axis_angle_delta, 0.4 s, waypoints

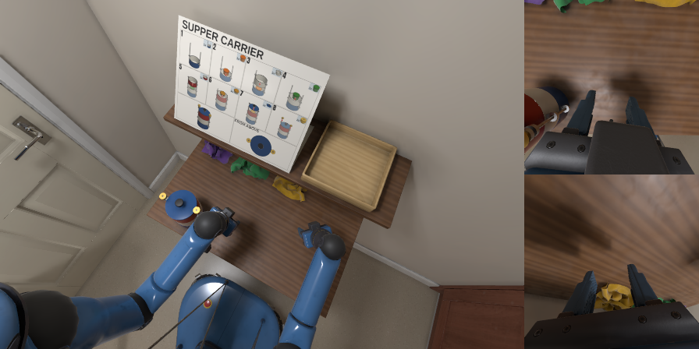R 550 -129 78, 30 29 -91, -69 72 0, 50. L 438 138 133, 33 0 -94, -17 -98 -6, 50. Base. Camera 293 -51 1037, 36 17 -92, 47 -88 2

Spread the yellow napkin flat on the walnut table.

right position: 7.4 3.4 -1.7; gripper: 4.3
left position: 0.0 0.0 0.0
base: 0.0 0.0 0.0
